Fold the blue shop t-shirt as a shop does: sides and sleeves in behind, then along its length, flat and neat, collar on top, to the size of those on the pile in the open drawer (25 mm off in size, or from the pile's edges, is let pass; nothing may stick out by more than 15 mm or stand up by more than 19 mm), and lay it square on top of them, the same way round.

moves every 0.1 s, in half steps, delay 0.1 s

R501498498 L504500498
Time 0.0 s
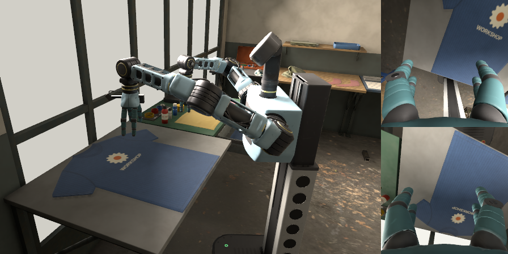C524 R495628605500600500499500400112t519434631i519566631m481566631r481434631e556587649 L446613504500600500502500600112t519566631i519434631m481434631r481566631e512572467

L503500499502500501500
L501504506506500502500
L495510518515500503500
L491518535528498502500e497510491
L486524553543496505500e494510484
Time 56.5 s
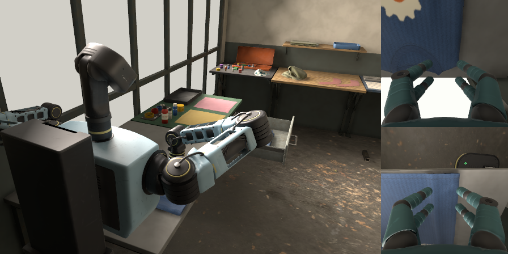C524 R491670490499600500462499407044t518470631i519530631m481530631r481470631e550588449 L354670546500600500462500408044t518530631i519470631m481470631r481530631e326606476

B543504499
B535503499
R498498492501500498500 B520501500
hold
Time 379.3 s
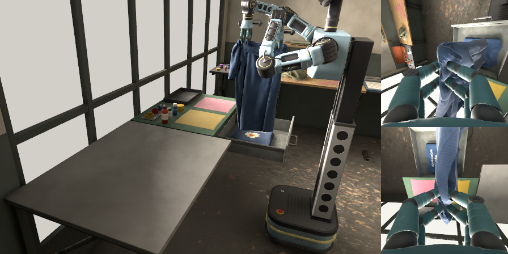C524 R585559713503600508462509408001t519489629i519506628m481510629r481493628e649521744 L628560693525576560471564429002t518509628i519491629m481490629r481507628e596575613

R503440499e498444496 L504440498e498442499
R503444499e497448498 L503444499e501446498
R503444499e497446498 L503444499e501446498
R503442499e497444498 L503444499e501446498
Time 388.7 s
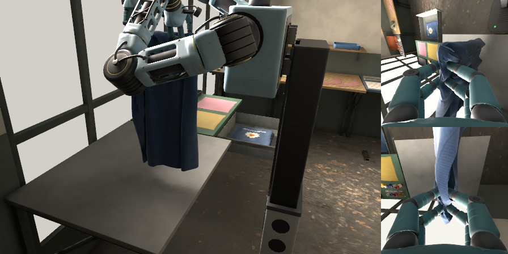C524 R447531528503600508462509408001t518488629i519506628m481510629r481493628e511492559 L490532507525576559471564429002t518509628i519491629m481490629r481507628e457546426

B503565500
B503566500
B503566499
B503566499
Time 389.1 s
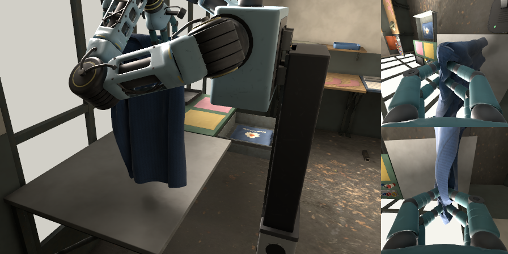C524 R436531502503600508462509408001t518488629i519506628m481510629r481493628e500492533 L479532481525576559471564429002t518509628i519491629m481490629r481507628e446546401

B503566500
B502565500
B502563500
B503561500
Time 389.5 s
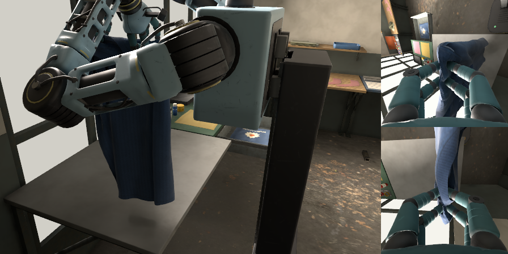C524 R425531476503600508462509408001t518488629i519506628m481510629r481493628e490492507 L468532455525576559471565429002t518509628i519491629m481490629r481507628e436546375

B503557500
B502553500
B502549500
B502545499
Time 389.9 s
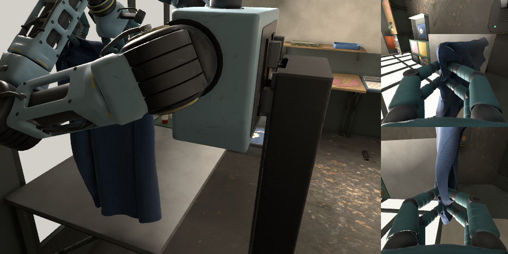C524 R416531454503600508462509408001t518488629i519506628m481510629r481493628e481492486 L459532433525576560471565429002t518509628i519491629m481490629r481507628e427546353

B502540499
B501535500
B501529500
B501522500
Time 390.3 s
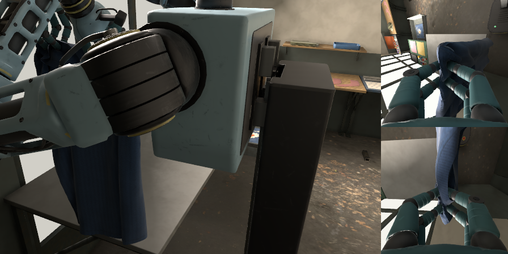C524 R410531440503600509461509408001t518488629i519506628m481510629r481493628e475492471 L453532419525576560471565430002t518509628i519491629m481490629r481507628e421546339

B501516500
B500510500
hold
hold
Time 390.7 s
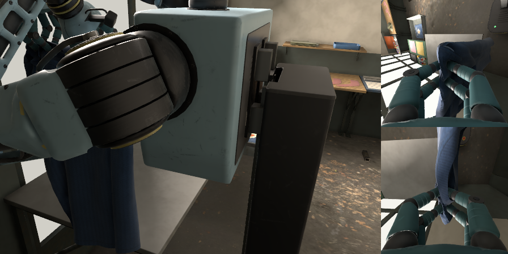C524 R408531436503600508461509408001t518488629i519506628m481510629r481493628e473492467 L451532415525576559471565429002t518509628i519491629m481490629r481507628e419546335

hold
hold
hold
hold
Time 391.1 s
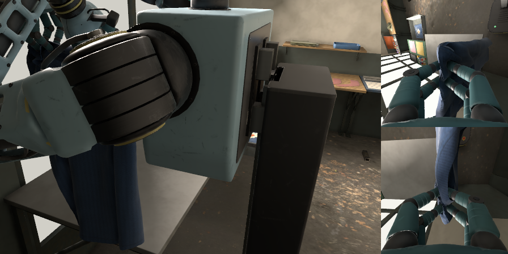C524 R409531437503600508461509408001t518488629i519506628m481510629r481493628e473492467 L452532416525577559471564429002t518509628i519491629m481490629r481507628e419546335

hold
hold
hold
hold
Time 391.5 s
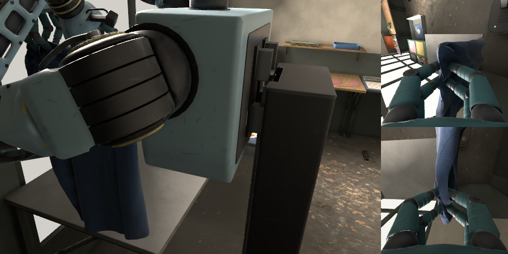C524 R408531436503600508461509408001t518488629i519506628m481510629r481493628e473492467 L452532415525576559471564429002t518509628i519491629m481490629r481507628e419546335

hold
hold
hold
hold
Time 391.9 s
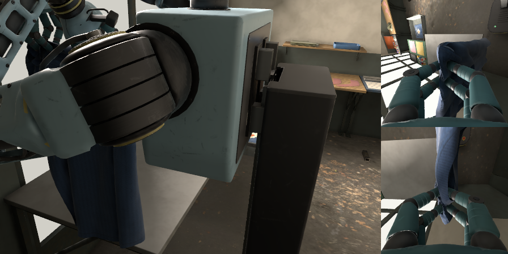C524 R409531437503600508461509408001t518488629i519506628m481510629r481493628e473492467 L452532415525576559471564429002t518509628i519491629m481490629r481507628e419546335

hold
hold
hold
hold
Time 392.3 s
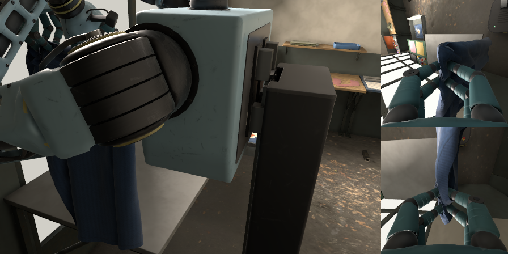C524 R409531437503600508461509408001t518488629i519506628m481510629r481493628e473492467 L452532415525576559471564429002t518509628i519491629m481490629r481507628e419546335

hold
hold
hold
hold
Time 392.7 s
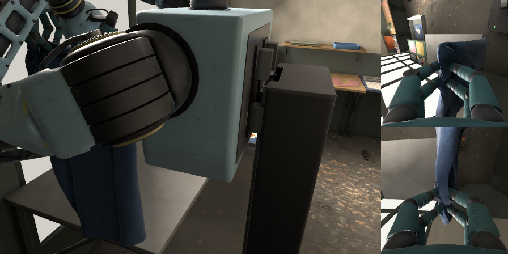C524 R409531437503600508461509408001t518488629i519506628m481510629r481493628e473492467 L452532415525576559471564429002t518509628i519491629m481490629r481507628e419546335

hold
R504500498
R504504498e497508498 L504506498e500506500
R503514499e497516498 L504514498e500516500
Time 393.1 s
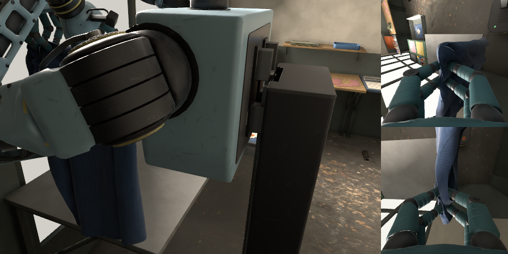C524 R409531437503600508461509408001t518488629i519506628m481510629r481493628e473492467 L452532415525576559471564429002t518509628i519491629m481490629r481507628e419546335

R503524499e497528498 L503524499e500526500
R503534499e498538496 L501534498e500536500
R503544499e498548496 L501544498e500548500
R502554497e497556498 L501556498e501556498
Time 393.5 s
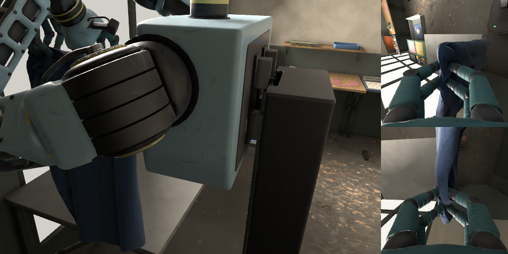C524 R409536437503600508461509408001t518488629i519506628m481510629r481493628e473497467 L452537415525576559471564429002t518509628i519491629m481490629r481507628e419551335

R502564497e497560501 L504564498e502564494
R502564497e497560501 L504566498e502564494
R503560499e497560501 L504560498e501560496
R504556498e498558499 L501556498e499558497
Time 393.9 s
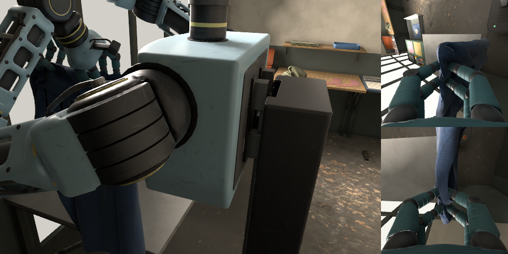C524 R408546437503600508461509408001t518488629i519506628m481510629r481493628e473506468 L452548415525576559471564429002t518509628i519491629m481490629r481507628e419561334

R504554498e497558498 L501554498e500556500
R504556498e497558498 L501556498e501558498
R503554499e497556498 L503554499e500556500
R503552499e498556496 L504552498e500554500
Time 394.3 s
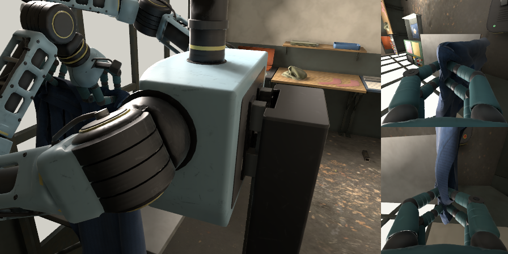C524 R409555437503600508461509408001t518488629i519506628m481510629r481493628e473515468 L452557415525576559471564429002t518509628i519491629m481490629r481507628e419570334

R503554499e498558496 L504554498e500556500
R504556498e498560496 L504558498e500560500
R502560497e497562498 L501560498e501562498
R502558497e497560498 L501558498e501560498
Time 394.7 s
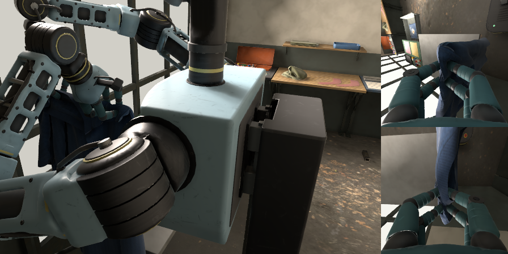C524 R409564437503600508461509408001t518488629i519506628m481510629r481493628e473524468 L452566415525576559471564429002t518509628i519491629m481490629r481507628e419579334

R501556498e497558498 L501556498e501556498
R503552499e497556498 L503554499e500554500
R503552499e498556496 L504552498e500554500
R503554499e498558496 L504554498e500556500
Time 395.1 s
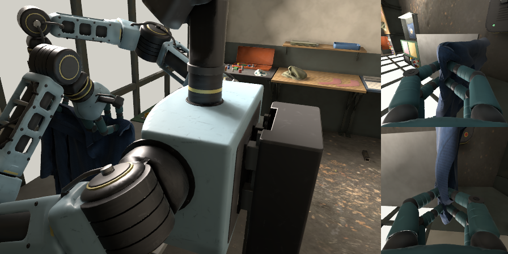C524 R409573437503600508461509408001t518488629i519506628m481510629r481493628e473533468 L452574415525576559471564429002t518509628i519491629m481490629r481507628e419588334

R504556498e497560498 L501556498e500560500
R504554498e498558496 L501556498e500558500
R504558498e498560499 L501558498e501560498
R503554499e497558498 L503556499e500556500
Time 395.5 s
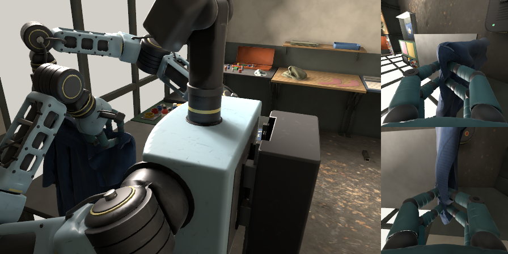C524 R409582437503600508461509408001t518488629i519506628m481510629r481493628e473542468 L452583415525576559471564429002t518509628i519491629m481490629r481507628e419597334

R503554499e497558498 L504554498e500556500
R501554498e497558498 L503554499e500556500
R501554498e498556496 L503552499e500556500
R501554498e498556496 L501556498e501556498
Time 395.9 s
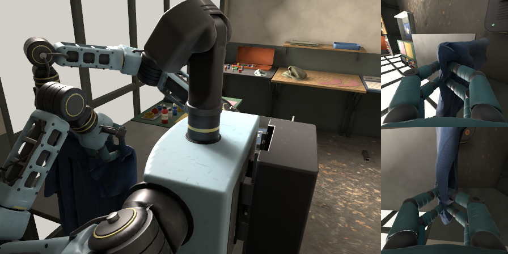C524 R409591437503600508461509408001t518488629i519506628m481510629r481493628e473551468 L452592415525576559471564429002t518509628i519491629m481490629r481507628e419606334

R503552499e498556496 L501554498e500556500
R504554498e498558499 L502556497e500558500
R504554498e497558498 L504554498e500556500
R503550499e498556496 L504548498e499552502
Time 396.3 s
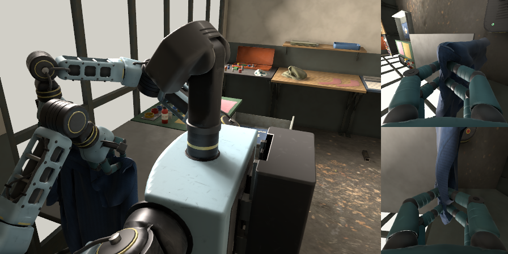C524 R409600436503600508461509408001t518488629i519506628m481510629r481493628e473560468 L452601415525576559471564429002t518509628i519491629m481490629r481507628e419614334

R503540499e497552493 L503540499e497546505
R503530499e497540493 L501530498e499536504
R501518498 L501520498
hold
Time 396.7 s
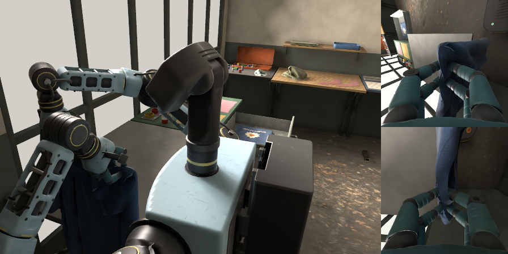C524 R409605437503600508461509408001t518488629i519506628m481510629r481493628e473566467 L452607415525576559471564429002t518509628i519491629m481490629r481507628e419620335

hold
R504502498
hold
hold
hold
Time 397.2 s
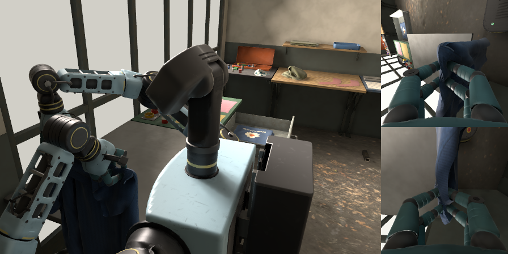C524 R409606436503600508461509408001t518488629i519506628m481510629r481493628e473567467 L452607415525576559471564429002t518509628i519491629m481490629r481507628e419621335

hold
R501508498 L501508498496500502500
R498518499 L500518500493500503500
R498528499497500501500 L499526502489500505500
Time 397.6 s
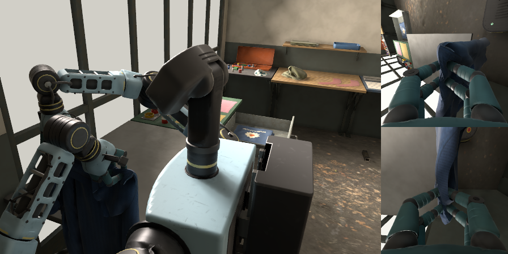C524 R409607436503600508461509408001t518488629i519506628m481510629r481493628e473567467 L452608415525578558470563428002t518509628i519491629m481490629r481507628e419621335

R496534499 L499534502488500507500
R496540499 L499538502486500507500e494490494
R497544498 L497542501486500507500e490482486
R497548498499500502500 L496546499483500508500e491480489
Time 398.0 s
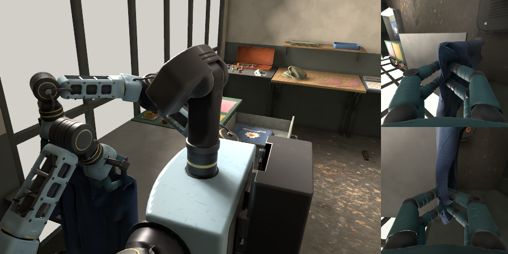C524 R408613436503600507461508408001t518489629i519506628m481510629r481493628e473570469 L451614416522582552468557424002t518509628i519491629m481490629r481507628e418620334

R496550499 L494550501481498507500
R494554498496500502500 L496552502480498508500
R494558498 L496556502480500508500
R494560498 L496558502479500510500
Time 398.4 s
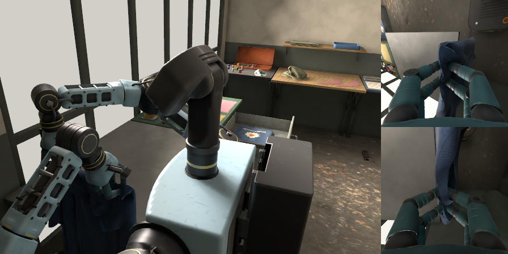C524 R406621436502600506461506408001t518489629i519506628m481510629r481493628e472573470 L450623416518588544466547418002t518509628i519491629m481490629r481507628e418618334

R494562498497498501500 L494560501479500510500
R494562498 L493562503476500510500e499488512
R493564500496500502500 L493562503476500510500e496478509
R493564500 L493562503476500510500e497478512
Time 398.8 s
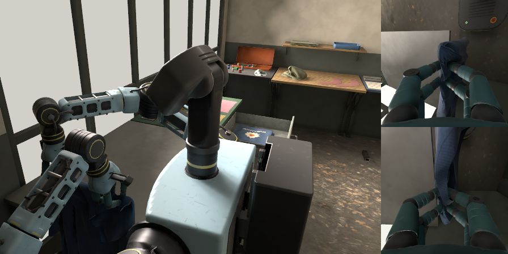C524 R405632436502600504462505408001t518489629i519506628m481510629r481493628e471578471 L449633416513594532464535413002t518510628i519492629m481490629r481508628e418617336

R493564500496500502500 L494562501477498509500t501477486
R492562497 L494560501479498510500
R492560497 L496558502479500510500
R494558498498500503500 L496556502479500510500
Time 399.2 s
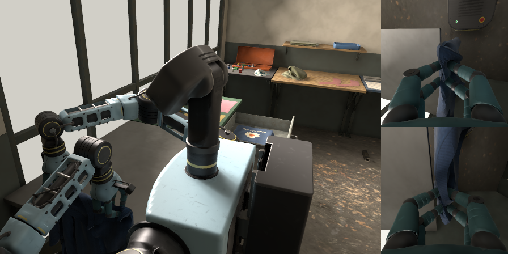C524 R403642436502600503462503408001t518489629i519506628m481510629r481493628e470582472 L448643417509598521463522410002t519510628i519492629m481490629r481508628e418616339

R494556498 L496554502480500508500
R496552499 L496552502480500508500t500477486
R494548498497498501500 L496550502483500508500r500467475
R497544498497498501500 L496544502483500508500
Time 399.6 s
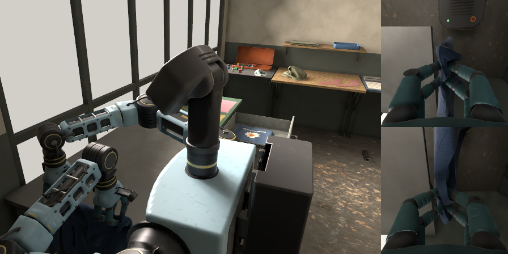C524 R402651436501600502462502408001t518489629i519506628m481510629r481493628e469586472 L446651417504599510462510408002t518510628i519492628m481491629r481508628e420617343

R497542498 L497540501486498507500e504490519
R497538498499500502500 L497536501487498505500e502484518
R497532498499500502500 L498530499489500505500e500480514
L498520499492500504500e500486510
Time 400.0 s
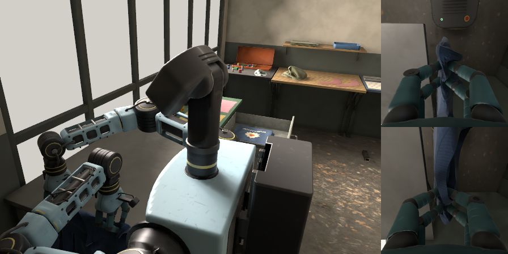C524 R401657436500600500462501407001t518489629i519506628m481510629r481493628e468590472 L446657418501600502462502407002t518510629i519492628m481491629r481508628e420615346

R501510498
R501502498
hold
hold
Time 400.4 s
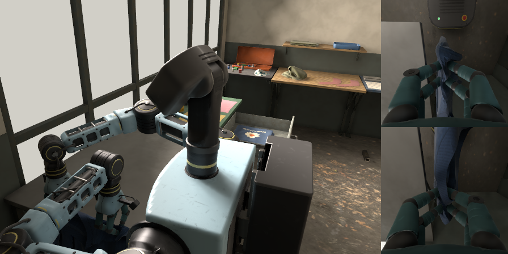C524 R401659436500600500462500407001t518489629i519506628m481510629r481493628e468590472 L445659417500600500462500407002t518510629i519492628m481491629r481508628e420614346

hold
hold
hold
hold
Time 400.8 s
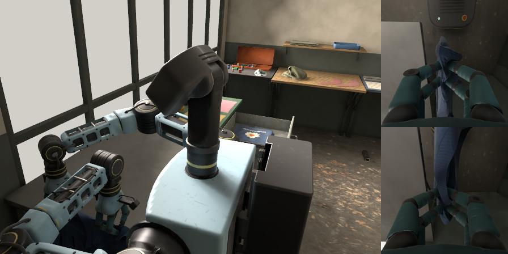C524 R401658436500600500462500407001t518489629i519506628m481510629r481493628e468590472 L445659418500600500462500407002t518510629i519492628m481491629r481508628e420614346

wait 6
B502499500
B511494500
B524487500
B533482500
B533482499
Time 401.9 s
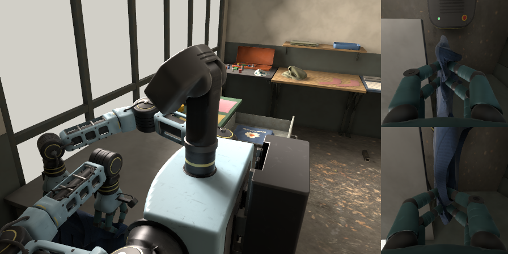C524 R397658441500600501462501407001t518489629i519506628m481510629r481493628e461591479 L441658422499600501462500407002t518510629i519492628m481491629r481508628e414614353

B525487499
B511494500
B501496500
B498493500
